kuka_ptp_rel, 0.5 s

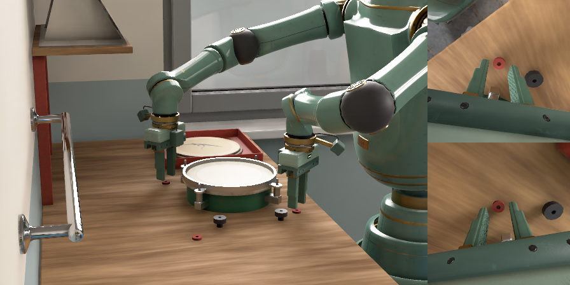R joints 85 12 -93 51 -125 90 58, 620 -127 28, 0 -1 -100, -71 -71 1, 32. L joints 81 37 -102 123 90 -94 75, 363 123 28, 1 0 -100, 70 71 0, 31. Torso joints 255. Base. Camera 859 1525 583, -20 -94 -28, -98 21 0

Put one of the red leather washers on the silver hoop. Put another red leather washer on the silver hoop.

R: PTP_REL {A1 -1.42, A2 -1.08, A3 0.10, A4 -2.63, A5 0.11, A6 -1.60, A7 -0.71}
L: PTP_REL {A1 -1.86, A2 -0.40, A3 -0.41, A4 -1.64, A5 -2.36, A6 1.21, A7 -1.04}
